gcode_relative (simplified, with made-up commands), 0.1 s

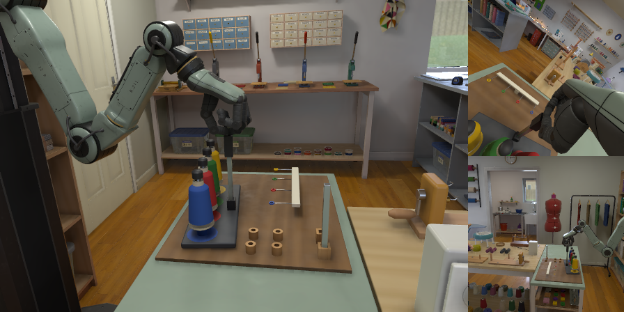R 597 31 1076, 2 1 -100, 98 17 2, 0, tips 22 47 128, 26 62 129, 8 52 84, -14 49 75. Camera 846 -699 1282, -30 90 -31, 95 30 -4

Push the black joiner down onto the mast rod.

G91 G1 X0.2 Y0.1 Z-3.7
M100 (thumb) -0.1 2.2 -2.1
M100 (index) 0.0 -2.3 -2.1
M100 (middle) 0.0 0.0 -2.1
